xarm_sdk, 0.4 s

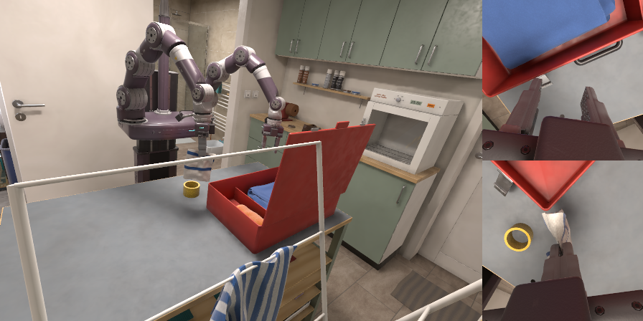R 455 -46 1109, 9 3 -100, 83 -56 6, 3. L 446 339 1070, 6 -5 -100, -57 -82 1, 52. Base. Camera 1220 -514 1462, -69 61 -38, 61 78 13
right.set_servo_cartesian([455.5, -46.0, 1108.9, 176.6, -4.1, 56.4])
right.set_gripper_position(28)
left.set_servo_cartesian([446.3, 339.1, 1070.3, 179.6, -4.2, -34.9])
left.set_gripper_position(468)
base.move(0.0, 0.0, 0.0)

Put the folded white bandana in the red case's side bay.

right.set_servo_cartesian([469.1, -16.8, 1108.5, 175.1, -4.4, 64.7])
right.set_gripper_position(0)
left.set_servo_cartesian([446.5, 339.0, 1070.3, 179.6, -4.1, -34.8])
base.move(0.0, 0.1, 0.0)
